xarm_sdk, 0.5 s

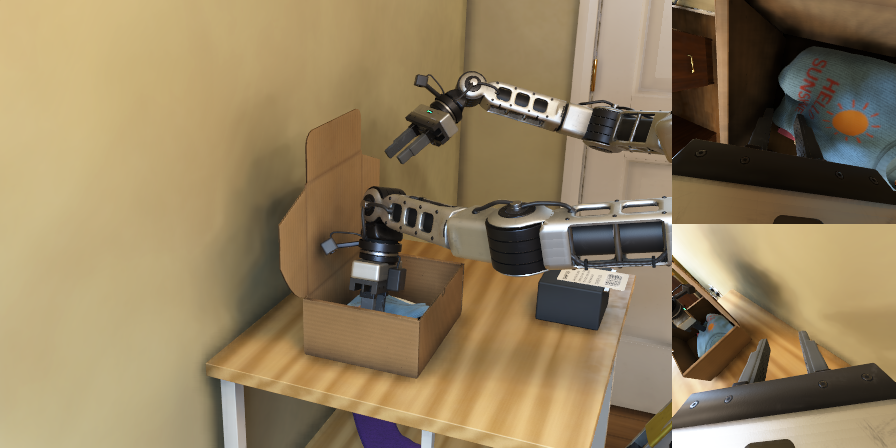R 603 -369 227, 64 52 -57, 63 -78 0, 41. L 569 66 40, 5 29 -96, -18 -94 -30, 30. Base. Camera 337 1217 652, 23 -91 -34, -97 -24 0
right.set_servo_cartesian([602.8, -368.8, 226.7, -179.7, -55.2, 38.8])
right.set_gripper_position(319)
left.set_servo_cartesian([568.9, 66.0, 40.5, -162.8, 0.3, -10.6])
left.set_gripper_position(228)
base.move(0.0, 0.0, 0.0)

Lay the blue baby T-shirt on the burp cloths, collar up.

right.set_servo_cartesian([602.8, -368.7, 226.8, -179.7, -55.2, 38.8])
left.set_servo_cartesian([567.9, 59.6, 35.5, -162.8, 0.3, -10.6])
left.set_gripper_position(91)
base.move(0.1, 0.0, 0.0)
